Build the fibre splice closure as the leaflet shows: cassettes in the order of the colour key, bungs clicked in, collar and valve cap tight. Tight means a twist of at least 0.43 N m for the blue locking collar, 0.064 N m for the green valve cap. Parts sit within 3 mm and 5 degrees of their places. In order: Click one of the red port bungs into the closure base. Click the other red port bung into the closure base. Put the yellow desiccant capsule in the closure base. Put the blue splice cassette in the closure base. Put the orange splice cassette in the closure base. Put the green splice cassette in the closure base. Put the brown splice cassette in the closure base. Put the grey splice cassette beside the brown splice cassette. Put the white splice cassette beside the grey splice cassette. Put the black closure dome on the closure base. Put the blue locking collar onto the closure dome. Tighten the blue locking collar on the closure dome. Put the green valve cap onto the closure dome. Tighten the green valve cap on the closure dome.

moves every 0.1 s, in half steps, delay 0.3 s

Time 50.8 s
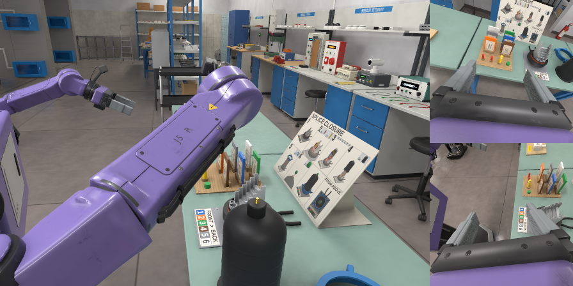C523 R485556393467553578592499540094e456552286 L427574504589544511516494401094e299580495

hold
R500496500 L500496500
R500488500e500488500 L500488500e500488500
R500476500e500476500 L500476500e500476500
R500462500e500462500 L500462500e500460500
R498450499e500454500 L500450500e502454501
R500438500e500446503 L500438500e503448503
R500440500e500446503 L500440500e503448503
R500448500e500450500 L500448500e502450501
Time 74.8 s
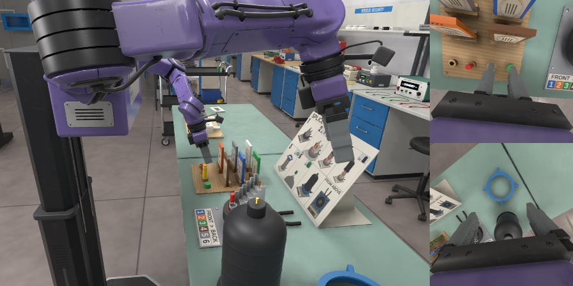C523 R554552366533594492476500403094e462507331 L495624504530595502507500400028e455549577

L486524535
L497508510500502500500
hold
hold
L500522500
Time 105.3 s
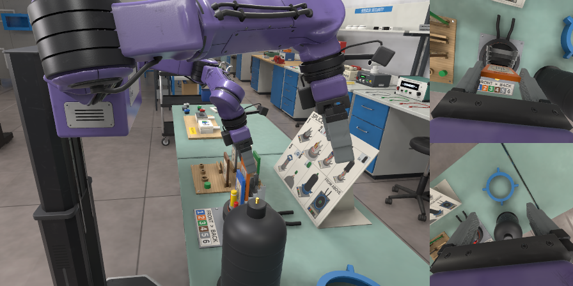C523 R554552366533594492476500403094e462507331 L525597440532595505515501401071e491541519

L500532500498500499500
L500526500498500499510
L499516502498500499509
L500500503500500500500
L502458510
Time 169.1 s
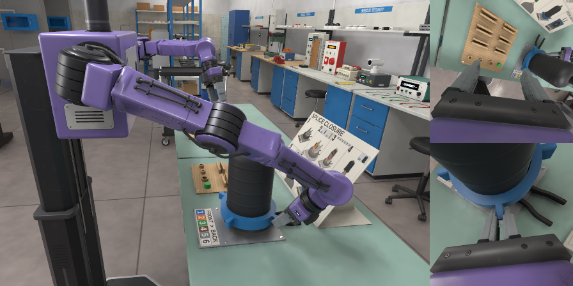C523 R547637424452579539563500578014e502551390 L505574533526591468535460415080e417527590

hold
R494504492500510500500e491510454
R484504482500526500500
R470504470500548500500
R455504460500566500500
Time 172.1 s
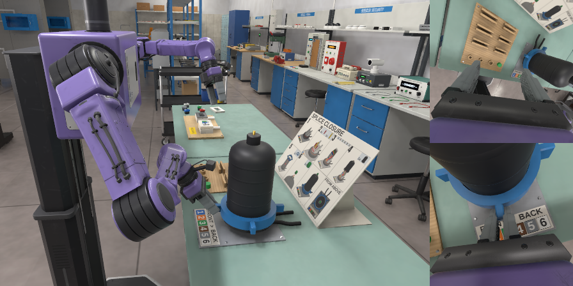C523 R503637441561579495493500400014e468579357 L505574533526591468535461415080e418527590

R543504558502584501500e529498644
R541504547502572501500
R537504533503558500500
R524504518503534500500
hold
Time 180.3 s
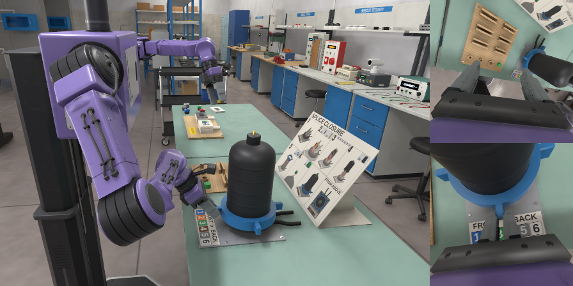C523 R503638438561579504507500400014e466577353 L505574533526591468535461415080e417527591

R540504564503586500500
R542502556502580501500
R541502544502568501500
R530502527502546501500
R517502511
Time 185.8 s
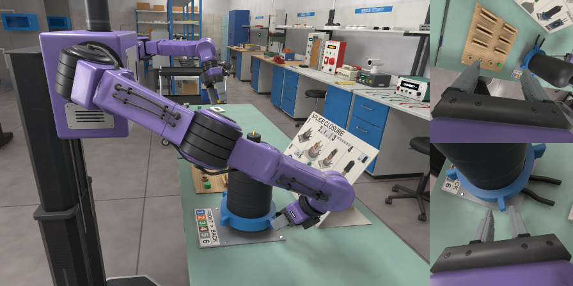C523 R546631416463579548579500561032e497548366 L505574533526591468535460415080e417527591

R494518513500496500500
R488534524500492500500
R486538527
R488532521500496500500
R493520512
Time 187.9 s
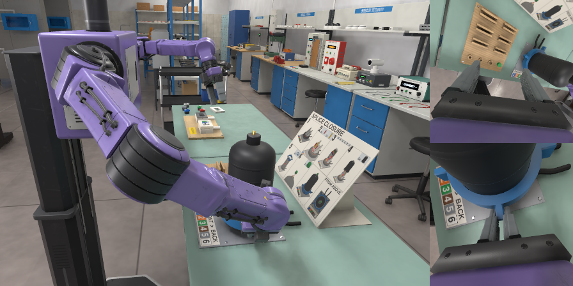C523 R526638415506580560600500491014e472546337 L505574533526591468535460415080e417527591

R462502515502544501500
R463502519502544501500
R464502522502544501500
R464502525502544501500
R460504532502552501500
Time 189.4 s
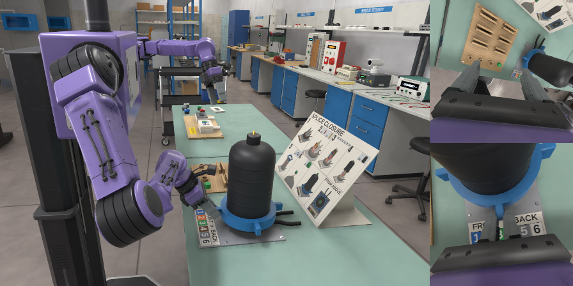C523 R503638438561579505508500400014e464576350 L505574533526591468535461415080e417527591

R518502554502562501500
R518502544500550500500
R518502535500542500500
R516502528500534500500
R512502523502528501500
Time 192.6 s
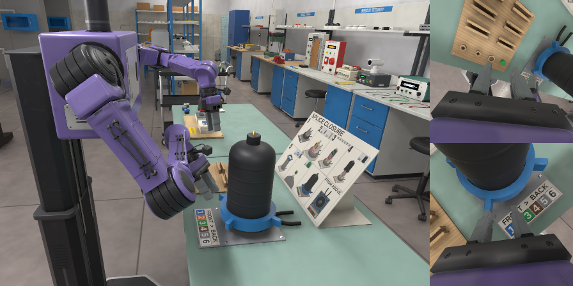C523 R500631450556581480466500406038e474585376 L500601511514598483543478412038e443540585

R497500451500452500500 L482598431515494513500
R499500450500454500500e462452401 L484606448515494513500
R502500450500454500500 L488606467514494511500
R507500451500454500500 L493578484509498508500
R510500454500452500500 L497540495
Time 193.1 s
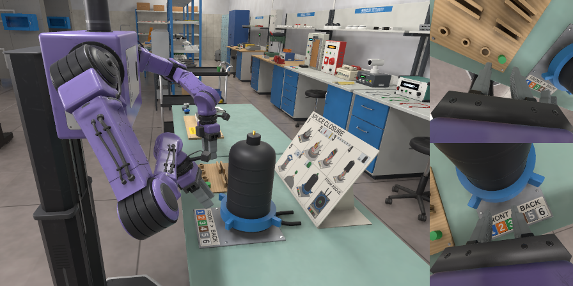C523 R498631440559581500501500400038e467578355 L496623495505600494548493412038e461553572

R514500455500452500500 L500510500502500501500
R517500454500454500500
R520498454503454500500
R521498453502454501500 L500500500
R528498438499452504500
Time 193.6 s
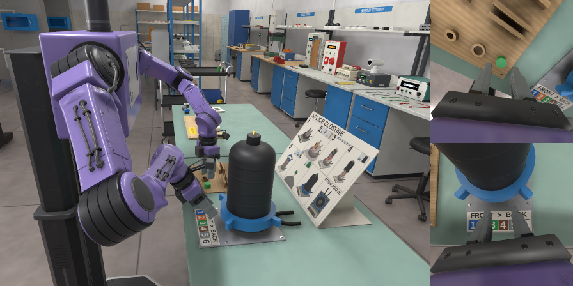C523 R500632430555581520535499406038e460562337 L495635492500600500549500413038e464558567

R535498423495454506500
R547494409492456509500
R555488405491460511500
R567474403490470512500
R577464403487482513500
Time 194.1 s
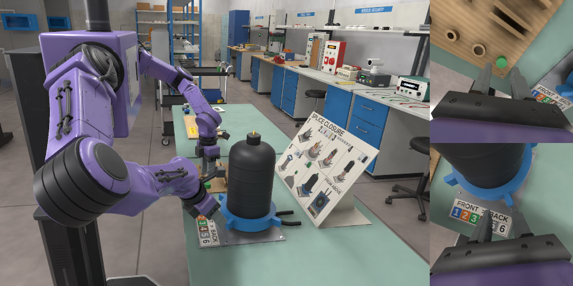C523 R504631419545583535562499422038e456547329 L495635492500600500549500413038e464558567

R582458404486490514500
R577458413486492514500
R554468441490494510500
R527482470
hold
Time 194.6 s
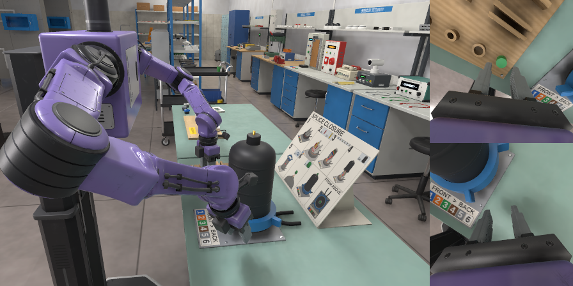C523 R521625395529590534577499436038e452535326 L495635492500600500549500413038e464558567

hold
hold
L500528500
L500554500
L498570499
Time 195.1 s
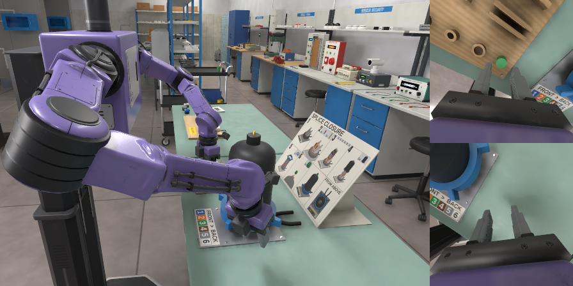C523 R526622390526591531578500438038e453534326 L495635492500600500549500413038e464558567

L498562499
L500540500
hold
hold
L500500500498500499462
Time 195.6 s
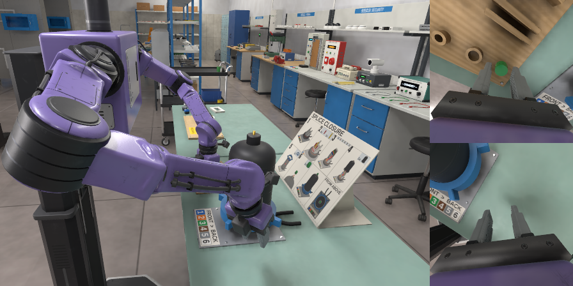C523 R526622390526591531578499438038e453534326 L495646492499600500550501413038e463563564

hold
hold
hold
hold
hold
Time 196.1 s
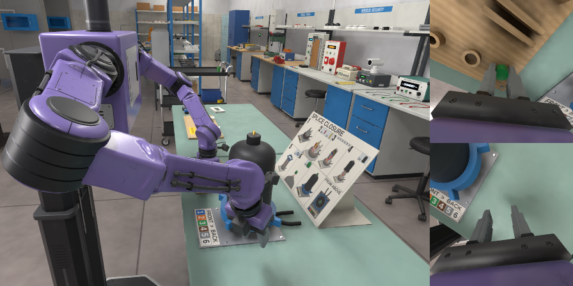C523 R526622390526591531578499438038e453534326 L495647492500600500549500413024e463563564

L500456500500498500500
L503412497500494500500
L506374489500484500500e514456517
L508368484502472501500e519460508
L511368480502464501500
L513368477502462501500
L515368476500462503500
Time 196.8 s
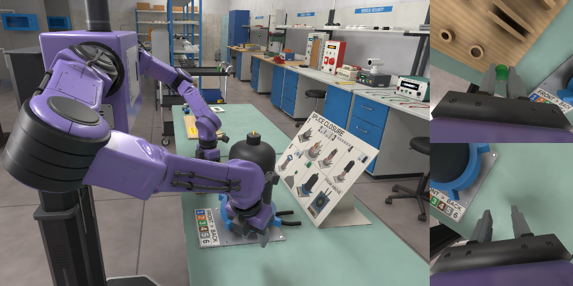C523 R526622390526591531578499438038e453534326 L496636492501600499553499415024e464558567

L515366476500460503500
L513366477500460500500
L512366476500460500500
L512368476500460500500
L514370473500460500500
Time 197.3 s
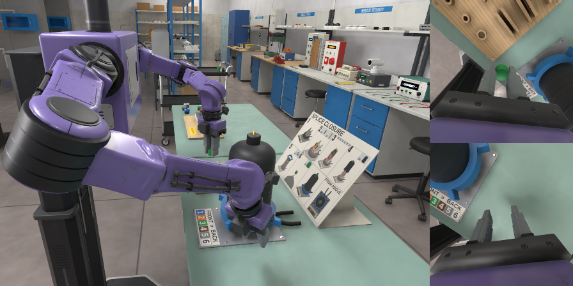C523 R526622390526591531578499438038e453535326 L499604487500600500576500435024e471547565

L522374464502458501500
L529384452500458503500
L543404432499456502500e554460422
L554426415500456500500e555468405
L561454400500456500500
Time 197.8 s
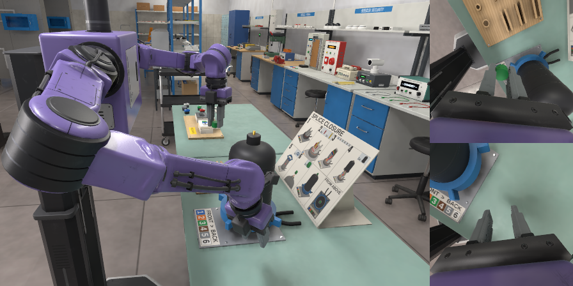C523 R526622390526591531578499438038e453535326 L502579482501600500590499457024e477538561

L566472391498458499500
L569486388498460499500
L572492388500460497500
L565500396500462497500
L558508408498466496500
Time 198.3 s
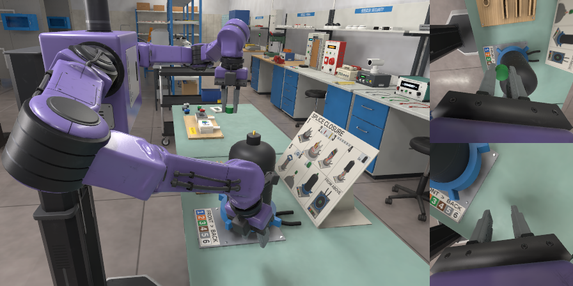C523 R526622390526591531578499438038e453534326 L513564464499600501599501489024e489530541

L542522433498478496500
L526534462
L513530485498496499500
hold
hold
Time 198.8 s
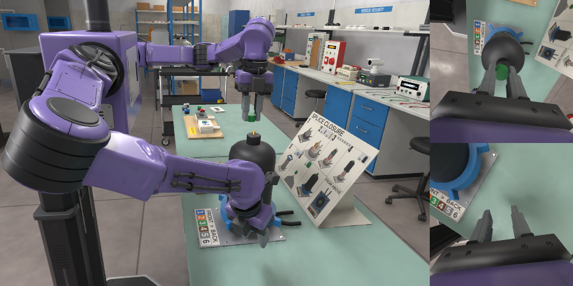C523 R526622390526591531578499438038e453534326 L526564442499600501599500515024e492528517

hold
hold
R500500500 L500506500
L500510500
L500516500
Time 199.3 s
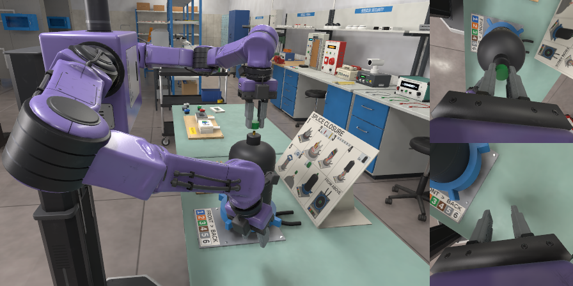C523 R526622390526591531578499438038e453534326 L528568440500600500599500517024e492531514

L500518500
L498520499
L500518500
L500514500
hold
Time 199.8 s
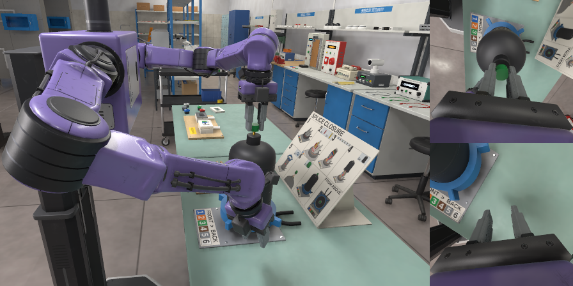C523 R526622390526591531578499438038e453534326 L528570440500600500599500517024e492533514

hold
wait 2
L500508500500508500500
L500510500500546500500
L500510500500590500500
L500510500500622500500
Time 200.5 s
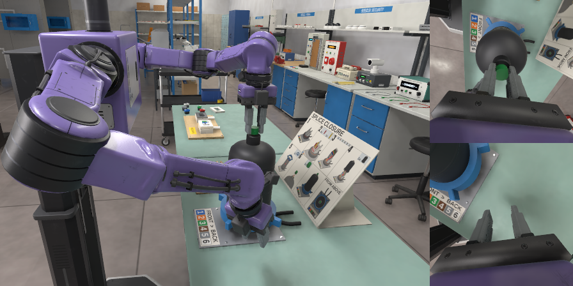C523 R526622390526591531578499438038e453534326 L528571440500600500599500517024e492533514

L500510500500634500500
L500510500501638498500
L502508501501638498500
L502508501500638500500
L502508501500638500500
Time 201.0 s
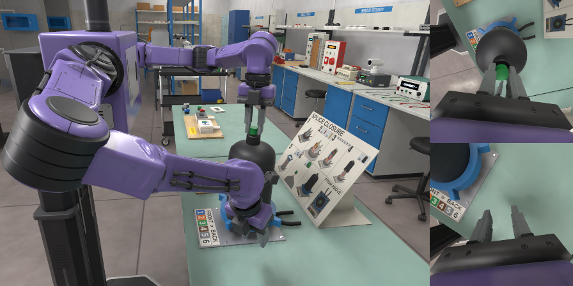C523 R526622390526591531578499438038e453534326 L527571440500600500590500457024e492529515

L500508500500640500500
L500508500500640500500
L500508500500640500500
L500508500500638500500e499486502
L501508498500638500500e498486499
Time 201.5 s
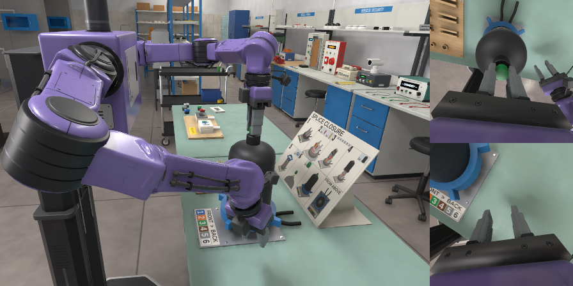C523 R526622390526591531578499438038e453534326 L527571440500600499500499400024e492522516

L501508498500638500500e498488499
L501508498500638500500e497484500
L501508498500640500500e497484500
L501508498500640500500e497486500
L500508500500640500500
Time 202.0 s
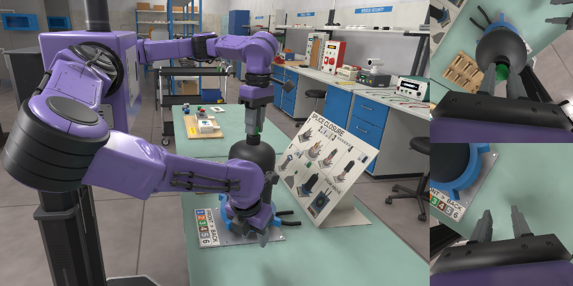C523 R526622390526591531578499438038e453535326 L527572440500600500421500439024e492519516

L500508500500638500500
L500508500500638500500
L500508500500638500500
L500508500500632500500
L498508499500594500500
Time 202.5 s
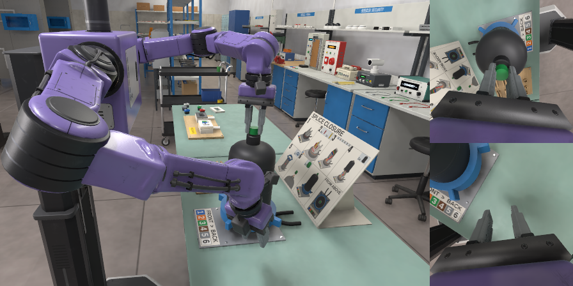C523 R526622390526591531578499438038e453535326 L528572440500600500411500546024e491514516

L498508499500550500500
hold
hold
hold
L500504500
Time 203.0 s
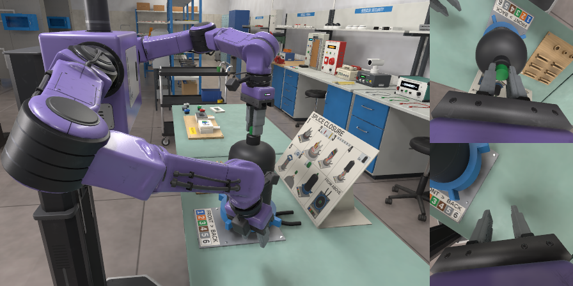C523 R526622390526591531578499438038e453535326 L528572440500600500462500592024e491512515

L500500500500500500511
hold
hold
hold
L499498502500494500500
L499500502500456500500
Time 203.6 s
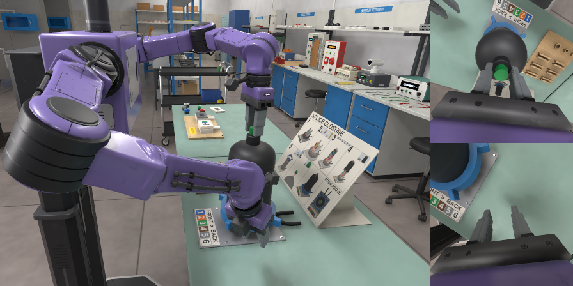C523 R526622390526591531578499438038e453535326 L528572440500600500463500593035e491512515

L500500500500412500500
L500500500500378500500
L500500500500366500500
L500500500500362500500e503522505
L500500500500362500500
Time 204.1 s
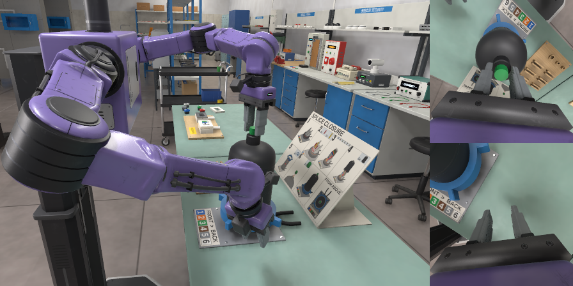C523 R526622390526591531578499438038e453535326 L528572440500600500429500571035e491513515

L500500500500362500500
L500500500500364500500
L500502500500364500500
L500500500500364500500
L499500502500362500500
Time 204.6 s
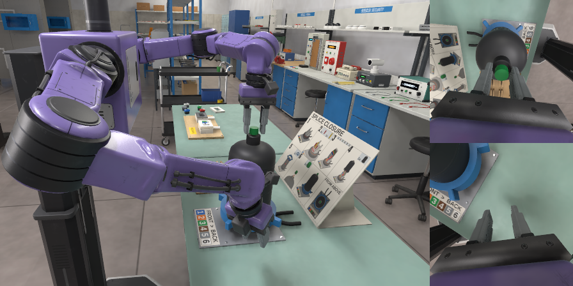C523 R526622390526591531578499438038e453534326 L528572440500600500401500486035e491516516

L499500502500362500500
L500500500501364498500
L498500499500364500500e503526497
L498500499500364500500
L498500499500362500500
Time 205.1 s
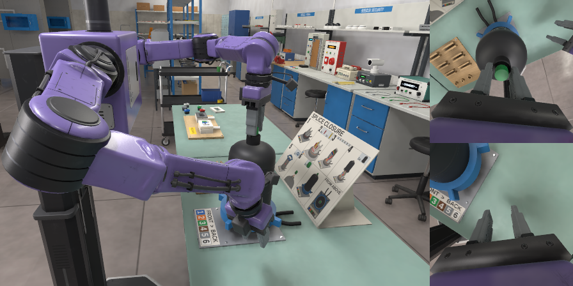C523 R526622390526591531578499438038e453534326 L528572440500600499470499405035e492521517

L500500500500362500500
L500500500500362500500
L502500501500364500500
L499500502502364501500
L499500502500364500500
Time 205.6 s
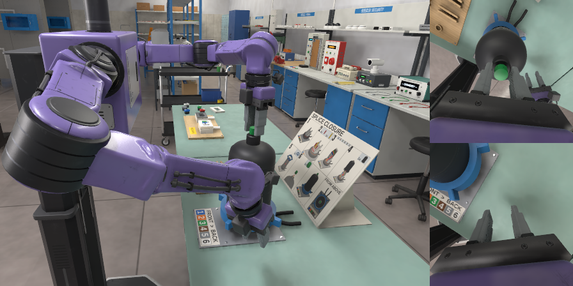C523 R526622390526591531578499438038e453535326 L528571440500600499566499425035e492526516

L499502502500362500500e498536493
L500500500500362500500
L500500500500370500500
L500500500500410500500
L500500500500454500500
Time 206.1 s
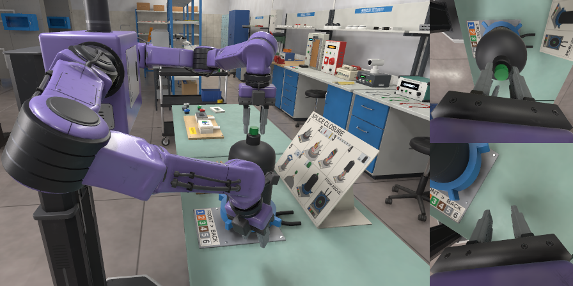C523 R526622390526591531578499438038e453534326 L528572440500600500599500517035e492533515

L500500500500486500500
L500500500500498500465
L499500502500500500500
hold
hold
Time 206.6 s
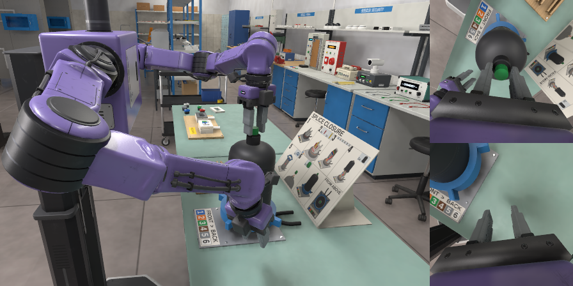C523 R526622390526591531578499438038e453534326 L528572440500600500584500554024e492535514

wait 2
L499504502
L500508500500508500500
L500510500500546500500
L500510500500590500500
L500510500500622500500
L500510500500634500500
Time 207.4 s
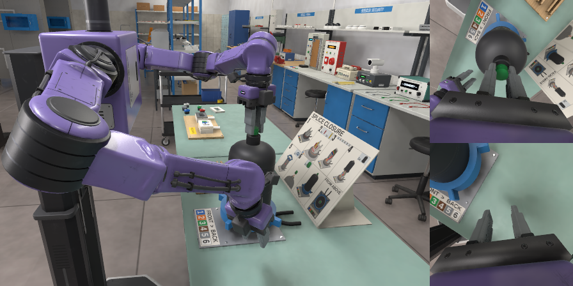C523 R526622390526591531578499438038e453534326 L528572440500600500585500553023e492535514

L500510500500638500500
L502510501501638498500
L502510501501638498500
L502508501501638498500
L502508501501638498500
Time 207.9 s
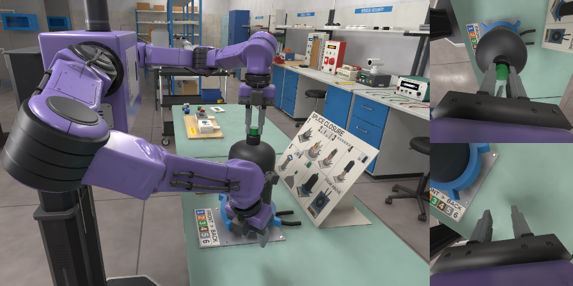C523 R526622390526591531578499438038e453534326 L527572440500600499594500466023e492529515

L502508501500640500500
L502508501500640500500
L502508501500638500500
L503508500500638500500
L501508498500638500500
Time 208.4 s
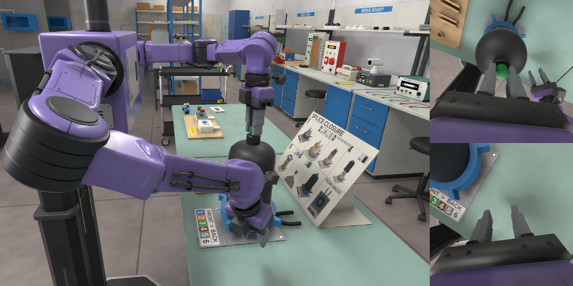C523 R526622390526591531578499438038e453534326 L527572440500600499520499402023e492523516

L501508498501640498500e498488499
L501508498500640500500
L501508498500640500500
L501508498500638500500
L501508498500638500500
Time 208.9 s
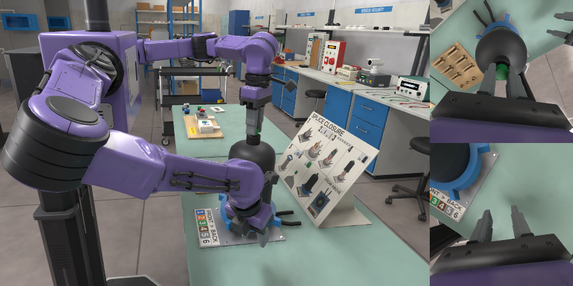C523 R526622390526591531578499438038e453534326 L527572440500600500434499424023e492519516

L501508498500638500500
L501508498500638500500
L498508499500640500500
L498508499500640500500
L498508499500632500500
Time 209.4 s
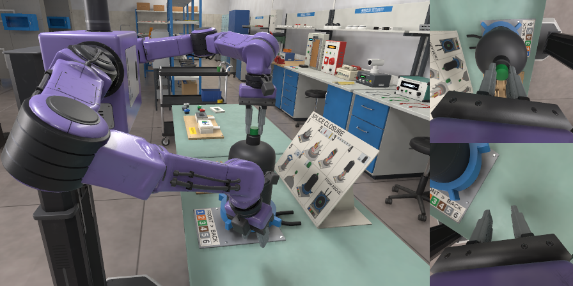C523 R526622390526591531578499438038e453534326 L528572440499600500404499526023e491514516

L498508499500594500500
hold
hold
hold
hold
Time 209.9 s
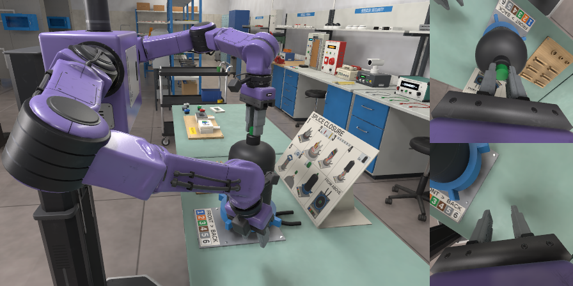C523 R526622390526591531578499438038e453534326 L528572440500600500460500592023e491512515

L498504499
L498502499500502500512
L498500499
hold
hold
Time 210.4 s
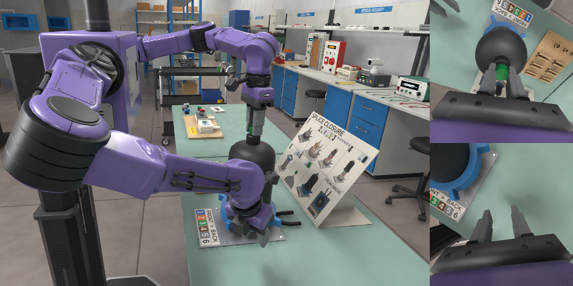C523 R526622390526591531578499438038e453534326 L528572440500600501463499593035e491512515

L499500502500492500500
L502500501500454500500
L502500501500410500500
L500500500500378500500e502518507
L500500500498366499500
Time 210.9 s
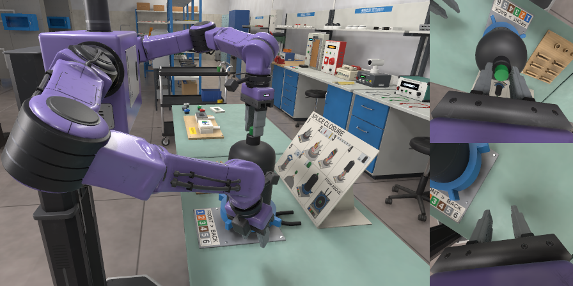C523 R526622390526591531578499438038e453534326 L527572440500600501461499592035e490512515

L499500502500364500500
L500500500500362500500
L500500500500362500500
L500500500500364500500
L500500500500364500500
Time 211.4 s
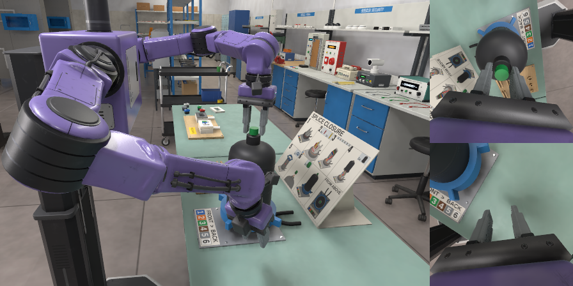C523 R526622390526591531578499438038e453534326 L528572440500600500404500527035e491515516

L499500502500364500500
L500500500501362498500e502528504
L500500500501362498500
L498500499500362500500
L498500499500364500500
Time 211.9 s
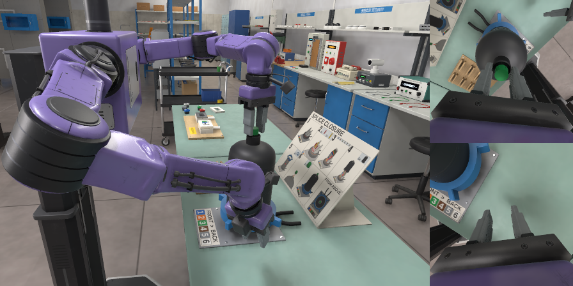C523 R526622390526591531578499438038e453534326 L528572440500600500434499425035e492519516

L500500500500364500500
L500500500500364500500
L500500500500362500500
L499502502500362500500
L500500500500364500500
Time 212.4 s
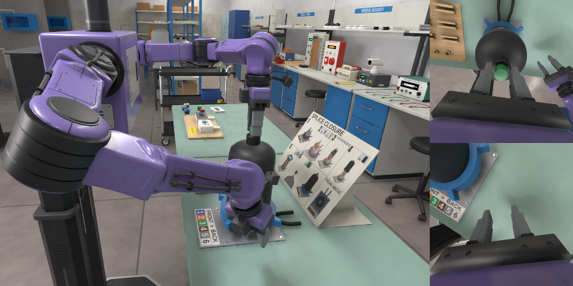C523 R526622390526591531578499438038e453534326 L528572440500600499530500405035e492524516

L499500502500364500500
L500500500500364500500
L500500500502362501500
L500500500502362501500
L500500500500370500500
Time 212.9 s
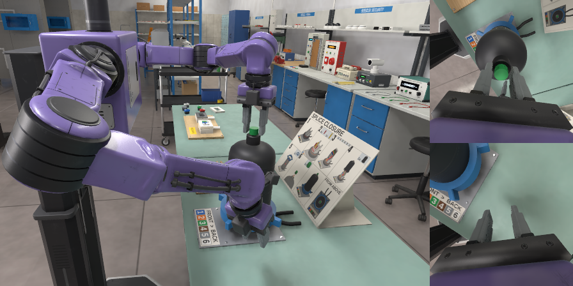C523 R526622390526591531578499438038e453534326 L528572440500600499594499466035e492529516

L499502502500410500500
L499500502500454500500
L499500502500486500500
L500500500500498500465
hold
